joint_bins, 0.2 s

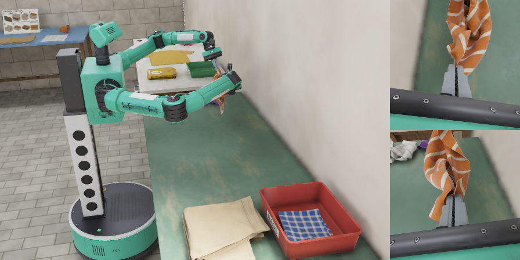R joints 95 45 -88 81 -44 59 -67, 703 -143 249, 11 82 -57, 99 -3 16, 2. L joints 108 37 -94 83 117 -65 -52, 701 111 292, 21 -54 -81, -96 3 -27, 2. Torso joints 548. Base. Camera 226 -1994 968, 14 88 -45, 99 -17 -3

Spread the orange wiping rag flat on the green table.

123 127 134 127 137 127 125 0 135 129 134 129 129 130 129 1 128 128 128 128
